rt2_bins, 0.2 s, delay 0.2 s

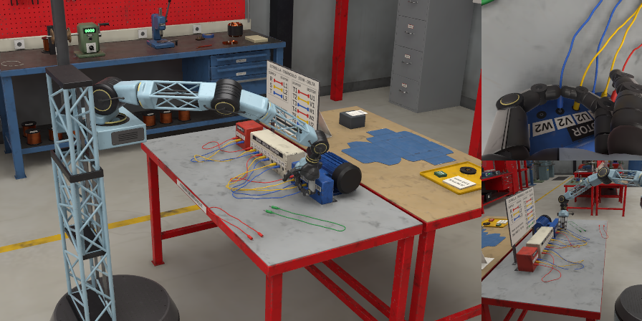R 823 -324 43, -4 34 -94, -1 94 34, 0, tips 0 -13 158, 30 95 176, 0 7 161, -30 95 176. Camera -655 -2411 1222, 45 81 -38, 87 -49 0

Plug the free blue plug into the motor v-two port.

0 130 129 131 128 117 133 255 128 128 128 128 127 128 128 128 128 128 128 128
